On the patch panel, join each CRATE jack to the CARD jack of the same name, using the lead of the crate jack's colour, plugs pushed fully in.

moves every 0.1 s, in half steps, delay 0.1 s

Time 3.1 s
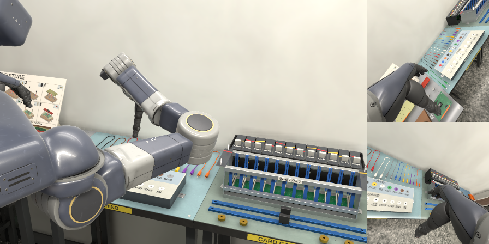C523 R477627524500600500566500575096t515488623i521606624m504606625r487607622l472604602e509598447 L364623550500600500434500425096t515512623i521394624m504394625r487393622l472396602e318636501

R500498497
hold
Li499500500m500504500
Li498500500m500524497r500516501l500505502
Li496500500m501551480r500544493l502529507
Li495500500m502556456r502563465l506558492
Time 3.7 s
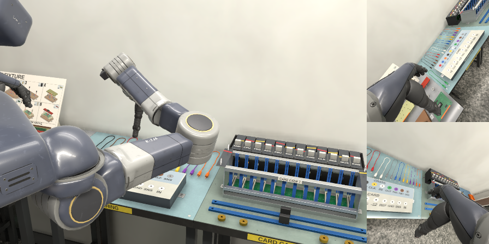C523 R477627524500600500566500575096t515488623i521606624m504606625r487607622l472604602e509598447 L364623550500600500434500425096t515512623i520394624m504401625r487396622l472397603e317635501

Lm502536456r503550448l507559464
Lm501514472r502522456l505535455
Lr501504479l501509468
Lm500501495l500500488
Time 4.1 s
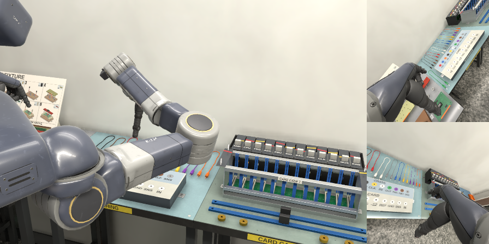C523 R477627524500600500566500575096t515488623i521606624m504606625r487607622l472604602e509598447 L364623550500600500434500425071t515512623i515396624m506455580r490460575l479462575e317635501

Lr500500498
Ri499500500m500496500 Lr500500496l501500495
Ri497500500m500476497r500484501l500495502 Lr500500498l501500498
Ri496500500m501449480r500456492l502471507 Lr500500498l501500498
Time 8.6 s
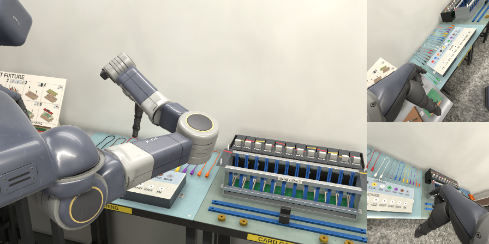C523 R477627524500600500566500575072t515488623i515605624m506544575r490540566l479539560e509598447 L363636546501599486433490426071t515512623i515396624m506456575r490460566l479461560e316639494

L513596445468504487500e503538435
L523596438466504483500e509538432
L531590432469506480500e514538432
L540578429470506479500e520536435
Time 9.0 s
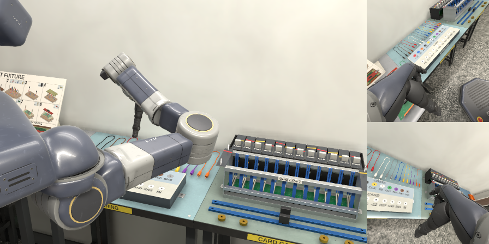C523 R477627524500600500566500575072t515488623i515605624m506544575r490540566l479539560e509598447 L367657533511592462429480432071t515512623i515396624m506456575r490460566l479461560e317648480

L548566429473506476500e526534441
L554554435476506473500e527532448
L554540441480506474500e527528456
L550528451485504479500e526522463
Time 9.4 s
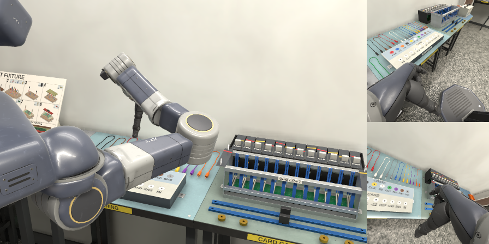C523 R477627524500600500566500575072t515488623i515605624m506544575r490540566l479539560e509598447 L378671518525579444422482440071t515512623i515396624m506456575r490460566l479461560e322656466

L543518461487504482500e521516473
L533510473492504486500e517512483
L518504485497502492500e511508492
L507500493
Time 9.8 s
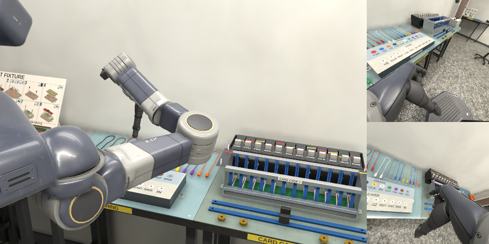C523 R477627524500600500566500575072t515488623i515605624m506544575r490540566l479539560e509598447 L387674510532570437418487444071t515512623i515396624m506456575r490460566l479461560e327660459

L501498496
L500498497500500500500
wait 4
L500498494
hold
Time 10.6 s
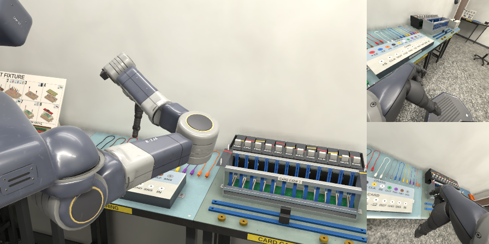C523 R477627524500600500566500575072t515488623i515605624m506544575r490540566l479539560e509598447 L388674510533570437418487444071t515512623i515396624m506456575r490460566l479461560e328660459

hold
hold
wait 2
L504500493499500499500
L511502489497500494500
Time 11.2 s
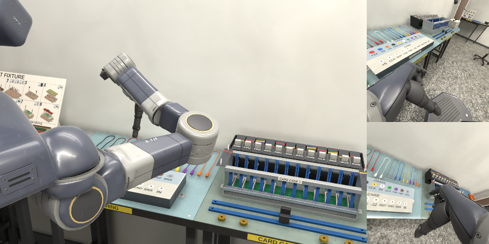C523 R477627524500600500566500575072t515488623i515605624m506544575r490540566l479539560e509598447 L388674509533570437418487444071t515512623i515396624m506456575r490460566l479461560e328660459

L518502485497502492500
L526502480496502490500
L534502477494504486500
L543500475494504483500
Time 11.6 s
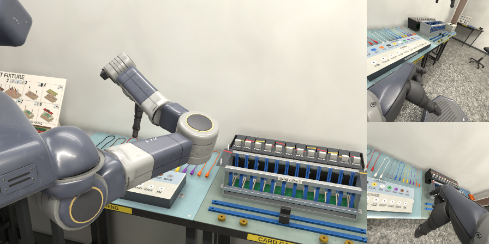C523 R477627524500600500566500575072t515488623i515605624m506544575r490540566l479539560e509598447 L393675506537565434417491445071t515512623i515396624m506456575r490460566l479461560e331662456

L548496472494504480500
L555492471494506477500e544524485
L562486472494506475500e554526486
L569478473497506472500e557526489
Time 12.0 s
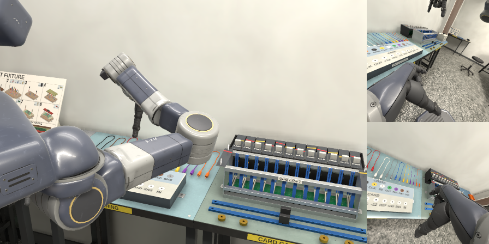C523 R477627524500600500566500575072t515488623i515605624m506544575r490540566l479539560e509598447 L404673500544556429414503449071t515512623i515396624m506456575r490460566l479461560e338666453

L574468475500508469500e559526495
L575458479503510466500e565524500
L576448483504510465500e568522506
L575440488509510463500e572522513
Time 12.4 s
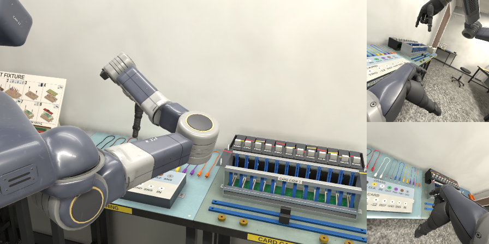C523 R477627524500600500566500575072t515488623i515605624m506544575r490540566l479539560e509598447 L421665495551544426414524455071t515512623i515396624m506456575r490460566l479461560e351672451

L572430490514510463500e573520523
L566422493517512463500e572516533
L561416496521512465500e571512543
L554412497526512466500e566508553
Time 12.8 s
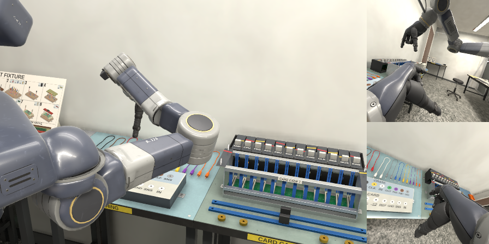C523 R478627524500600500566500575072t515488623i515605624m506544575r490540566l479539560e509598447 L436649494556537426421551466071t515512623i515396624m506456575r490460566l479461560e367676456

L545410497531512469500e559502562
L537412494535512470500e552496569
L528418494537512475500e542492577
L521426493540512480500e532486584
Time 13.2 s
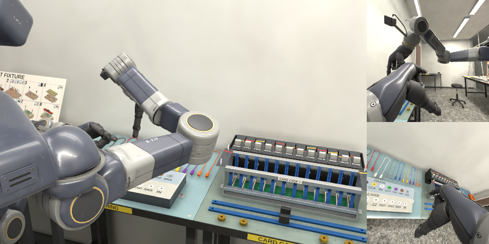C523 R478627524500600500566500575072t515488623i515605624m506544575r490540566l479539560e509598447 L446630494558542430433574489071t515512623i515396624m506456575r490460566l479461560e380676469

L514436492541512485500e521480589
L509448489542512489500e510476592
L504460487545512495500e498470592
L501474487545510500500e487462589
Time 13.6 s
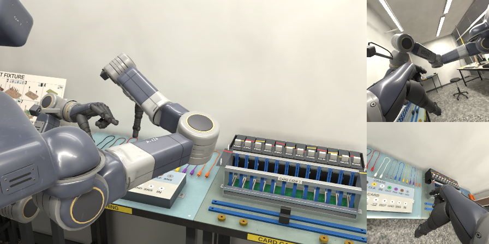C523 R477627524500600500566500575072t515488623i515605624m506544575r490540566l479539560e509598447 L449618493556558441441578520071t515512623i515396624m506456575r490460566l479461560e385672489

L497488492542510506500e474460585
L494502494541508510500e464456580
L490512499538508513500e459452575
L487520501535506519500e453450566
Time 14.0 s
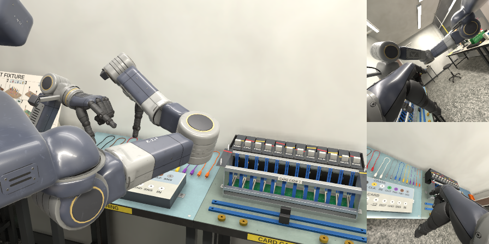C523 R477627524500600500566500575072t515488623i515605624m506544575r490540566l479539560e509598447 L448617492549577459440564548071t515512623i515396624m506456575r490460566l479461560e380663508

L484528507532504521500e447448558
L480536511530504521500e445448549
L477540514527502524500e443448542
L473540515524500524500e445446535
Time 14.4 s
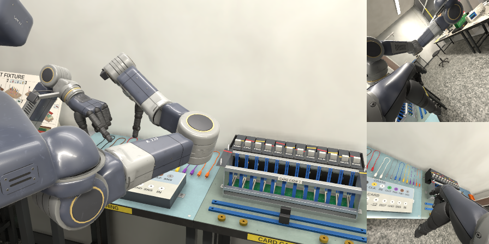C523 R477627524500600500566500575072t515488623i515605624m506544575r490540566l479539560e509598447 L444625496534591478433540563071t515512623i515396624m506456575r490460566l479461560e369652521

L472538517521500524500e448450527
L469538517515500524500e450452521
L469536517514500523500e453456515
L470532515511498520500e459460510
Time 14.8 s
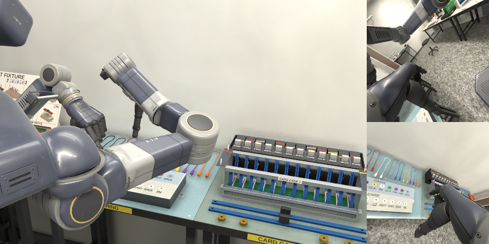C523 R477627524500600500566500575072t515488623i515605624m506544575r490540566l479539560e509598447 L438633500519598491429520567071t515512623i515396624m506456575r490460566l479461560e357641527

L472526514510498518500e465464507
L475522511507498516500e472470506
L479518507504498513500e477478503
L484514504504498510500e484484501
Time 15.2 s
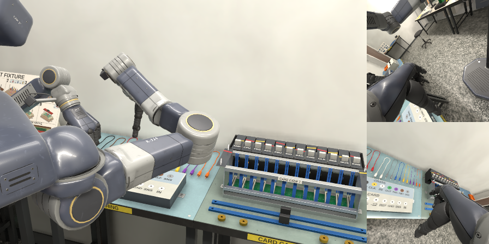C523 R477627524500600500566500575072t515488623i515605624m506544575r490540566l479539560e509598447 L430640504504600498426504567071t515512623i515396624m506456575r490460566l479461560e349634528

L489508503e492486500
L494502500503500503500
hold
hold
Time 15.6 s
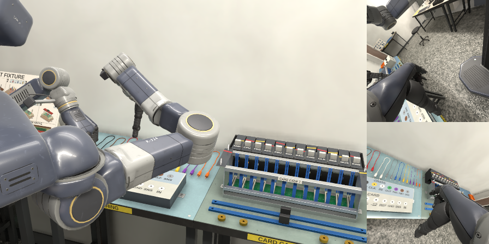C523 R477627524500600500566500575072t515488623i515605624m506544575r490540566l479539560e509598447 L428642505500600500425500566071t515512623i515396624m506456575r490460566l479461560e346631528

hold
R504512479501494501500t500504501i500491502 L501518496t500496501i500504501
R511526460503488503500t500512502i500483502 L501542496t500488501i500512501
R519542439504482507500t500511501i500484501 L501566496t500489501i500512500
R523554424503478508500t500513500i500488500 L501580496500500500500t500488499i500508499
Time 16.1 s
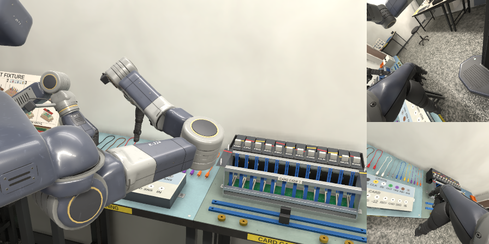C523 R478630521499600501563500578063t515492624i515597626m506544575r490540566l479539560e512601443 L428647505500600500425500566064t515508624i515402626m506456575r490460566l479461560e345634527

R523562415504474510500t500510500i500489500e551562396 L501568496t500490494i500509489e486540466
R524564414504474510500t500511500i500488500 L500546497500500500500t500488487i501512482e490522479
R523564412504474510500t500513500i500488500 L499524499t501488484i501511484
R523564415504474507500t500511500i500488500 Lt501490487i501509491
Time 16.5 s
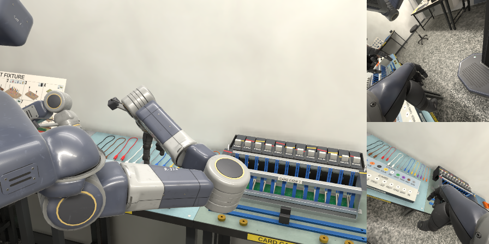C523 R483643503492600503548501588041t515507625i515581626m506544575r490540566l479539560e523615420 L428661505500600500425500566039t516492619i516418617m506456575r490460566l479461560e342643520

R524562417504474507500t500510500i500489500 Lt501487493i501510498
R521558422503476508500t500509500i500494500e485558368 Li501512500
R517546438503480508500t500509500i500496500e479538397 Lt501489499i501512500
R511530458501486504500t500503499i500493498m500500499 Lt501493500i501505500
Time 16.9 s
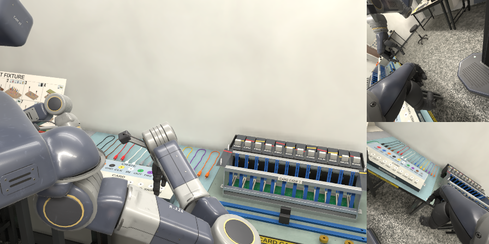C523 R488657486485599504530500596021t515519625i515568626m506544575r490540566l479539560e523630391 L428662505500600500425500566019t517478606i517431608m506456575r490460566l479461560e342643519

R504514479t501519494i503477492m500500497r500501498l500500498 Lt501495500i501504500
R501504493500498500500t500503500i500498500m500500499r500501500l501500500 Lt500495500i500502500
Rt501517496i502488496m500500499r500500498l500500499 Lt500500498i501508496m500500498r500499499l500499499
R499500499t499494503i498513504m500500502r500500501l500500501 Lt500501500i500501500m500500499r500499500l500499500
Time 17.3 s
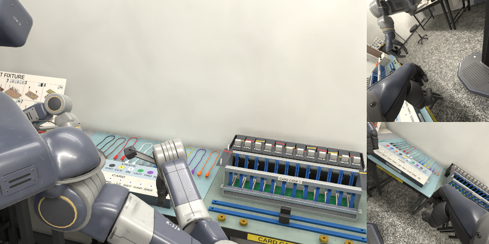C523 R489661480483598504523500597000t516533622i517553621m506544573r490540565l479539559e520634382 L428662505500600500425500566008t518470606i518437608m506457575r490460566l479461560e342643519

Lt500498498i500504498r500500499
Lt501487495i502510495m500500498r500500497l500500498
Lt500499500i500501500m500500501r500501500l500501500
Rt500499500 Lt500502502i499495502r500500501
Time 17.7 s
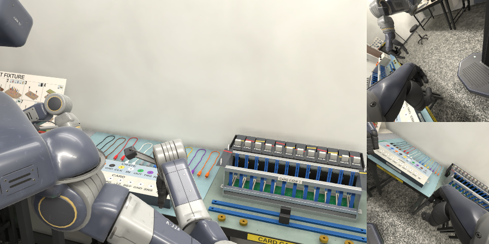C523 R489661480483598504523500597010t515529624i515564625m506544575r490540566l479539560e520634382 L428662505500600500425500566001t518466604i519443606m506457573r490460565l479460559e342643519

hold
hold
hold
R499498496
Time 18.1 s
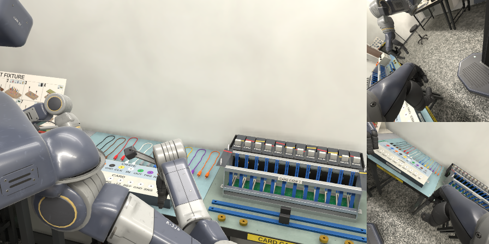C523 R489661480483598504523500597012t515528624i515565625m506544575r490540566l479539560e520634382 L428662505500600500425500566005t518468606i518439607m506457574r490460566l478461559e342643519

hold
hold
hold
B502500501
B508501506
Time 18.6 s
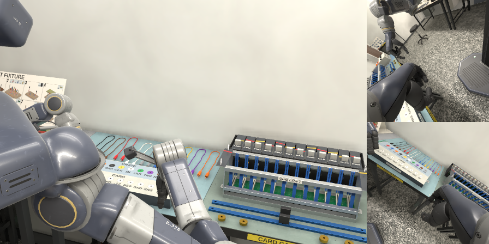C523 R489661480483598504523500597012t515528624i515565625m506544575r490540566l479539560e520634382 L428662505500600500425500566005t518468606i518438607m506457574r490460566l478461560e342643519

B517502512
B526502518
B534503524
B541504529
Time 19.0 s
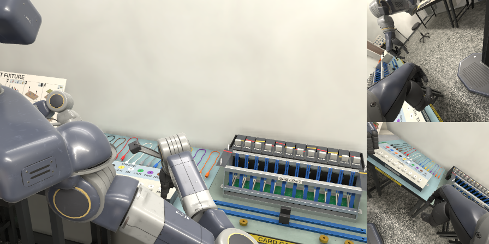C523 R491661490483598504519499598012t515528624i515565625m506544575r490540566l479539560e525634391 L429662513500600500422500563005t518468606i518438607m506457574r490460566l478461560e343643523

B546505533
B551506537
B554507540
B556507541
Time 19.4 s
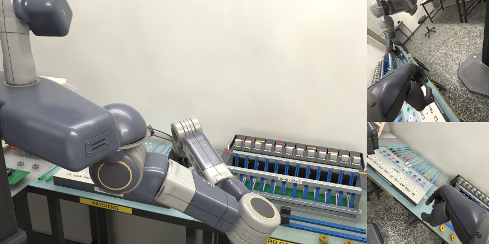C523 R495661517483598502509500600012t515528624i515565625m506544575r490540566l479539560e538634420 L431662533500600500416500555005t518468606i518438607m506457574r490460566l478461560e344643533

B557506541
B557506541
B555506539
B552506537
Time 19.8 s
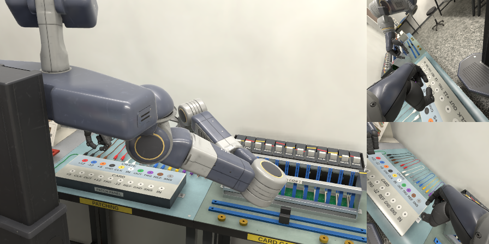C523 R496661549482598499496500600012t515528624i515565625m506544575r490540566l479539560e550634458 L430662557500600500410500544005t518468606i518438607m506457574r490460566l478461560e343643546

B547506534
B541505530
B534503525
B527502519
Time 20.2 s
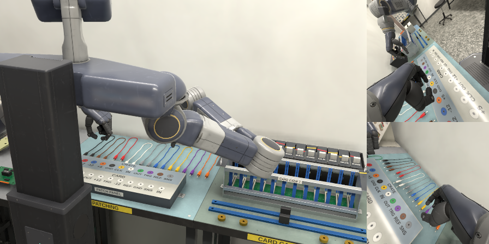C523 R493661575483598498486500599012t515528624i515565625m506544575r490540566l479539560e557633491 L427662576500600499406500534005t518468606i518438607m506457574r490460566l478461560e342643556

B519502513
B510501507
hold
hold
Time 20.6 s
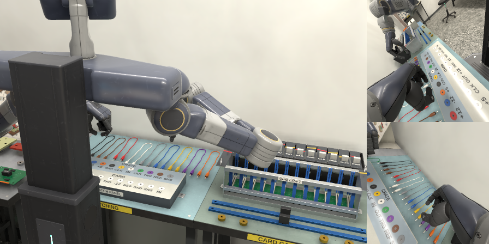C523 R491661584483598497483500598012t515528624i515565625m506544575r490540566l479539560e558633505 L425662583500600499405500531005t518468606i518438607m506457574r490460566l478461560e341643561

hold
hold
hold
hold
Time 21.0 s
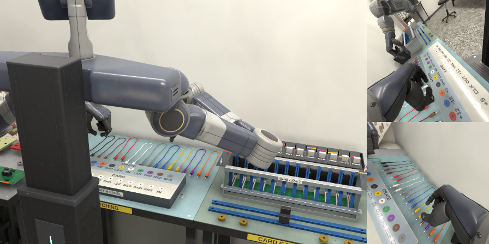C523 R491661583483598497483500599012t515528624i515565625m506544575r490540566l479539560e558633505 L425662582500600500405500531005t518468606i518438607m506457574r490460566l478461560e341643561

R499498499
hold
hold
hold
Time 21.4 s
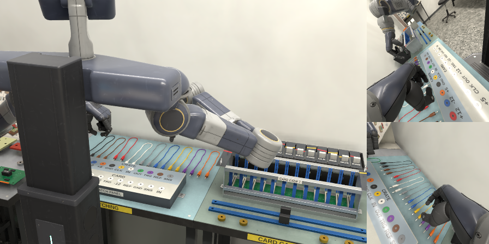C523 R491661583483598497483500599012t515528624i515565625m506544575r490540566l479539560e558633505 L425662582500600500405500531005t518468606i518438607m506457574r490460566l478461560e341643561

Le490484504
Le473454510
Le465432513
Le466424514
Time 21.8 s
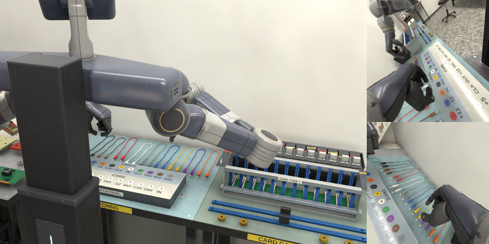C523 R491661583483598497483500599012t515528624i515565625m506544575r490540566l479539560e558633505 L425662582500600500405500531005t518468606i518438607m506457574r490460566l478461560e338639562

Le472420514
Le476418513
Le484418513
Le489420511
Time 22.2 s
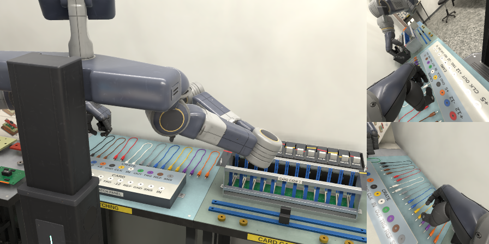C523 R491661583483598497483500599012t515528624i515565625m506544575r490540566l479539560e558633505 L425662582500600500405500531005t518468606i518438607m506457574r490460566l478461560e331621565

Le494416511
Le499420510
Le507424510
Le513424510
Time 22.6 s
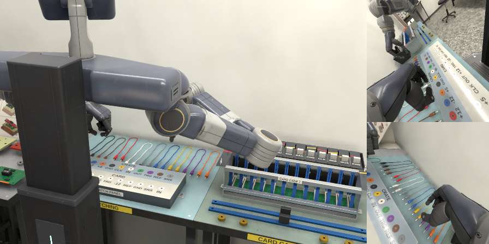C523 R491661583483598497483500599012t515528624i515565625m506544575r490540566l479539560e558633505 L425662582500600500405500531005t518468606i518438607m506457574r490460566l478461560e330603567

R494500500 L494502497e513436504
R476500507 L482508496e497472489
R452500517 L462516493e476504467
R429500525 L436526490e462520445
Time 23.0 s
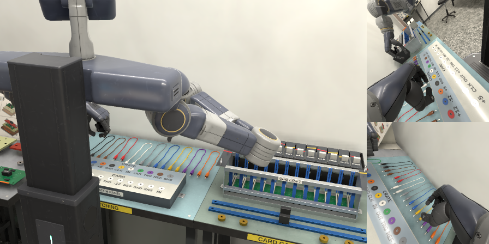C523 R489661584483598497483500598012t515528624i515565625m506544575r490540566l479539560e558634508 L424663582500600500405500531005t518468606i518438607m506457574r490460566l478461560e331590567

R412500531 L419534487e459526431
R402500535 L412538486e459522422
R399500535 L411540484500500500500e468520422
R401502534 L414544484
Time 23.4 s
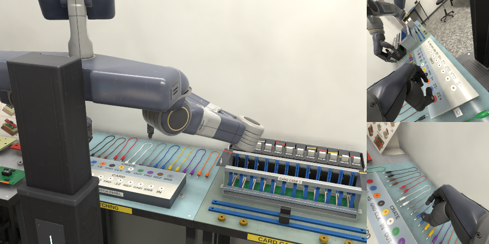C523 R468661592483598497483500598012t515528624i515565625m506544575r490540566l479539560e550633527 L405671579500600500405500531005t518468606i518438607m506457574r490460566l478461560e322595552

R401502534 L415546486
R401500536e423486579 L418546486e486520438
R402502535e421482570 L419548487501498501500e492516446
R408500532e419486558 L422548487e495518455
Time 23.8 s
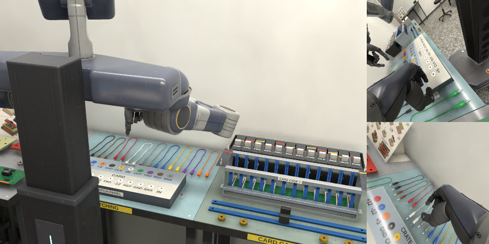C523 R446662600483599497483500599012t515528624i515565625m506544575r490540566l479539560e534631547 L387682577501600500405501531005t518468606i518438607m506457574r490460566l478461560e317600536

R418500528e425488546 L431544487e499518465
R435500522 L449532491
R456498515 L469518494
R480498506 L487508496
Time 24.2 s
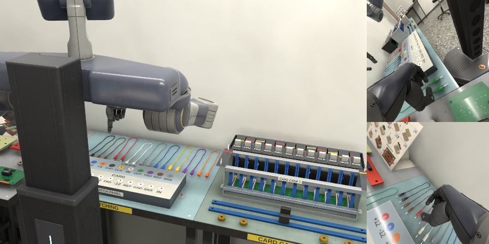C523 R429662607483599497483500599012t515528624i515565625m506544575r490540566l479539560e518628557 L373690575501600500405500530005t518468606i518438607m506457574r490460566l478461560e317604527

hold
hold
hold
hold
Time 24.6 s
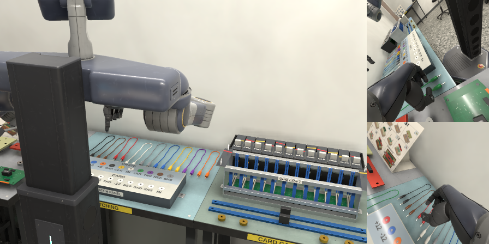C523 R428662607483598497483500599012t515528624i515565625m506544575r490540566l479539560e516628558 L372691575500600500405500530005t518468606i518438607m506457574r490460566l478461560e317605526

L500500494500506500500
L499504490500512500500
L499508484500520503500
L497510480501528504500
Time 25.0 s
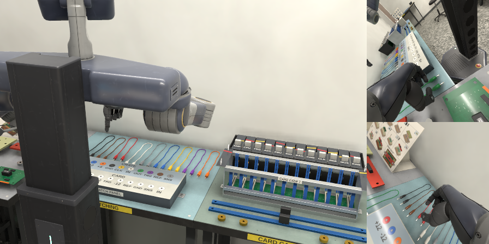C523 R428662607483598497483500599012t515528624i515565625m506544575r490540566l479539560e516628558 L371692573500600500407500536005t518468606i518438607m506457574r490460566l478461560e317605527

L496512476501532504500e501498521
L496512476501534504500e501496524
L497514477503532503500e501496521
L496518479503528503500
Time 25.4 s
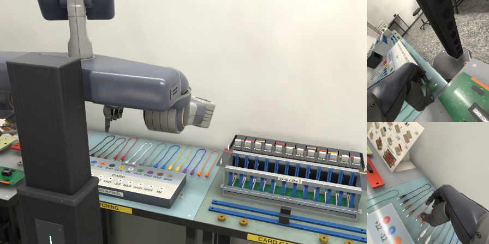C523 R428663607483598497483500599012t515528624i515565625m506544575r490540566l479539560e516628558 L370695569497600502418497558005t518468606i518438607m506457574r490460566l478461560e317605531

L499524484501520501500
L499530490500512500500
L500526494
L503516497
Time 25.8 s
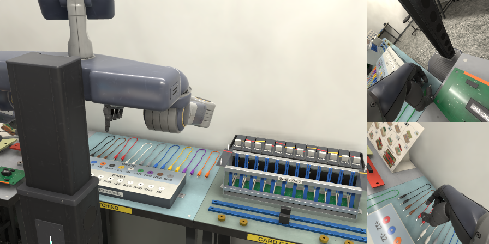C523 R428662607483598497483500599012t515528624i515565625m506544575r490540566l479539560e516627558 L370701567497600503427496568005t518468606i518438607m506457574r490460566l478461560e317607534

L501508499
hold
L501498499501500501500
hold
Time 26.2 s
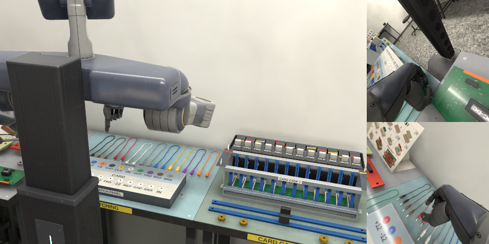C523 R428662607483598497483500599012t515528624i515565625m506544575r490540566l479539560e516627558 L370702567497600503427496568005t518468606i518438607m506457574r490460566l478461560e317609534

hold
hold
Lt500495500i501505500
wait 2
Li500505500
